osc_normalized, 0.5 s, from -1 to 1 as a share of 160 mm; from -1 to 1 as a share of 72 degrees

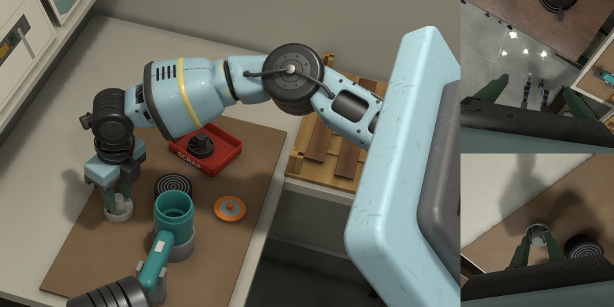R 629 -434 48, 1 1 -100, -56 -83 -1, 32. L 540 92 297, 0 0 -100, 0 -100 0, 110. Base. Camera 454 472 1151, -2 -69 -73, -100 -4 7

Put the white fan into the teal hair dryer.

[0.002, -0.002, 0.028, 0.000, 0.000, -0.007, 0.86, 0.000, 0.000, 0.000, 0.000, 0.000, 0.000, -1.00, 0.000, 0.000, 0.000]
